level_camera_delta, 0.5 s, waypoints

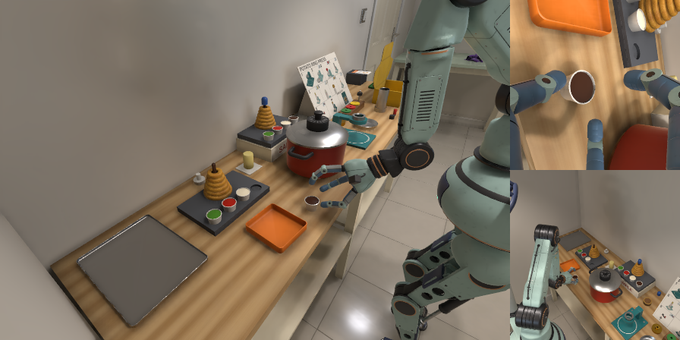R 169 477 596, -80 58 16, -12 -41 90, 64, tips 0 -40 146, 35 20 146, -35 20 147. Base. Camera 545, -3 55 83, 100 5 0

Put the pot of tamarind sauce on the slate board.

R473528505500500500499t500500500i500500500m500500499 B500500500
